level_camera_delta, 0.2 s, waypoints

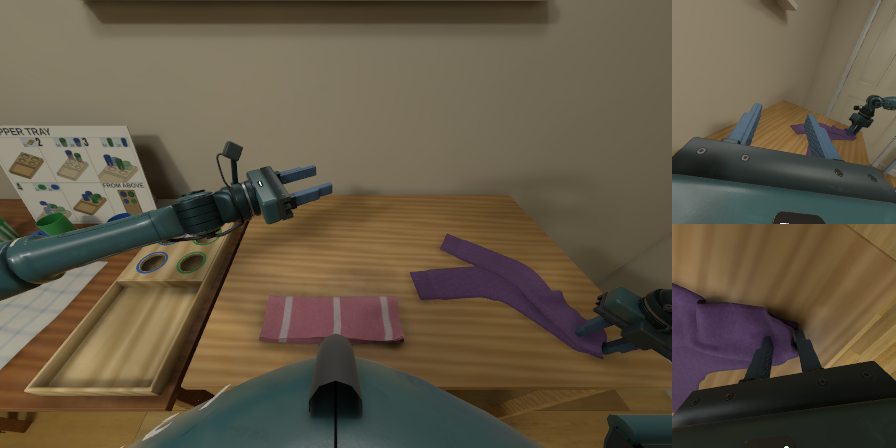R 528 482 173, -6 100 7, 65 9 -76, 32. L -36 235 378, 88 0 48, 48 2 -88, 60. Base. Head 0 43. Camera 596, 0 68 73, 100 0 0

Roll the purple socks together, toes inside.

R500502501500500501490 L500500500 E500500
